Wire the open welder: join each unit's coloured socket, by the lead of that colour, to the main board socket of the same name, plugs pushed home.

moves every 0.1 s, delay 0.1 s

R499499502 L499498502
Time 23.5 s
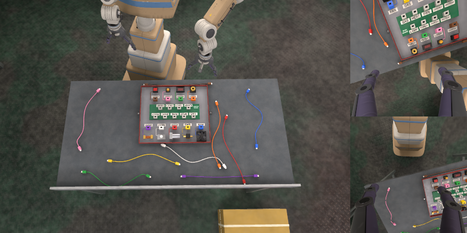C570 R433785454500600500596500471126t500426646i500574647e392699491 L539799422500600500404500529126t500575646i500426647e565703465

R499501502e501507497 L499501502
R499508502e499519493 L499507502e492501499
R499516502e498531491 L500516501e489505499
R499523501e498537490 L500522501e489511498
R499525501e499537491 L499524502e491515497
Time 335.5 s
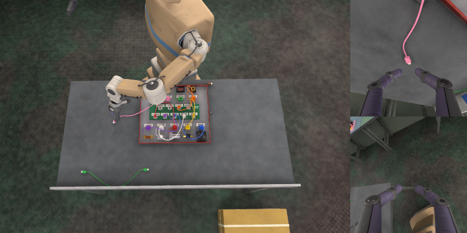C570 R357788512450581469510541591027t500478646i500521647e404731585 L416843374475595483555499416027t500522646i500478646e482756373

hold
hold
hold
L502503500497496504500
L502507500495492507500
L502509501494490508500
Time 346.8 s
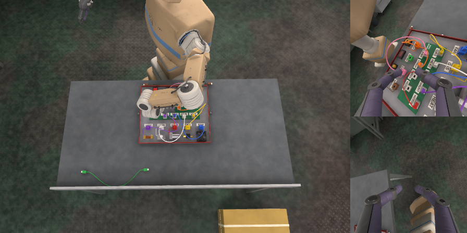C570 R373797505464589473519535592027t500478646i500521647e402727576 L495817387538579549545530416028t500522646i500478647e516734361

R507502498500500498500 L486489498496518508500e482480514
R507502498500500498500 L486489497496517508500e484477516
R507502498500500498500 L486489496496517508500
R507502498500500498500 L486490496496517508500
R508503498501500498500 L487491495496518507500
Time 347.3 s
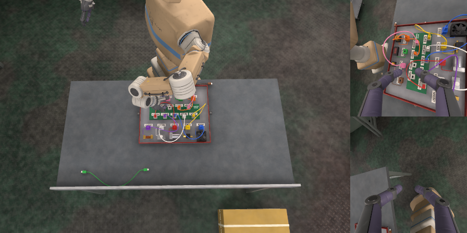C570 R377799504467591473520534592027t500478646i500521647e401726575 L487812384538587530511528405028t500522646i500478647e510724368

R508502497501500498500 L487491494496518507500
R507502497500500498500 L487490494495518507500
R507502498500501498500 L487490494495517507500
R508502498500501498500 L487490494496517508500
R507502498500500498500 L487491494496517507500
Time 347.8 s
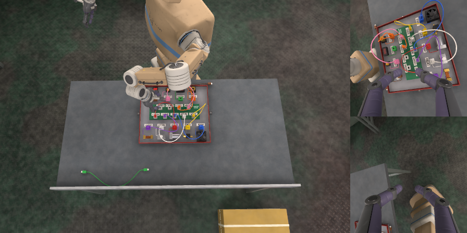C570 R380801502470592474522533592027t500478646i500521647e401726572 L480808381534593512479520404028t500522646i500478647e507719373

R507502497500500498500 L487491493495518507500
R507502497500500498500 L488491493495518507500
R507502497500500498500 L488491493496518507500
R507502497500501498500 L488491493496517506500
R507502497500501498500 L488491492495517506500
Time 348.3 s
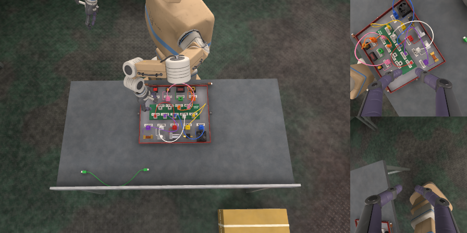C570 R384803500474593475524532592027t500478646i500521647e400726570 L471803376522597493444507417028t500522646i500478647e507713377

R507502498500500498500 L488492492494518507500
R507502498501500498500 L488492492495519507500
R508502497501500498500 L488491492495518506500
R508502497500501498500 L489491492494518506500
R507502497500501498500 L489492493494518506500
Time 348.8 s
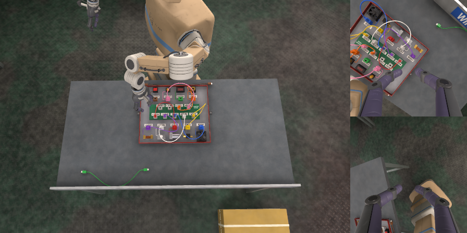C570 R387805499477594476526530592027t500478646i500521647e399726567 L464799371506598479420492440028t500522646i500478647e511710378

R507502498500500498500 L489492493495517506500
R507502497500500498500 L489492493495517506500
R507502497500500498500 L489493493494518506500e510507490
R507502497500500498500 L490493493494518506500
R507502497500501498500 L490492493494518506500
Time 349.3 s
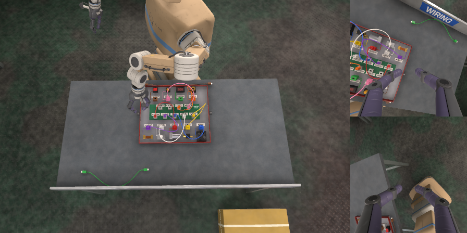C570 R390807497480595476528529592027t500478646i500521647e399726565 L457795367487595470407478471028t500522646i500478647e516712375

R507502497500501498500 L489492493494518507500
R507503498501500498500e499498493 L489492493494518507500e513511487
R507502498501500498500e500498494 L490493493494517506500e512517484
R507502497500501498500e499500495 L490493493494517506500e512517486
R507502497500501498500 L490493493494518506500e514515488
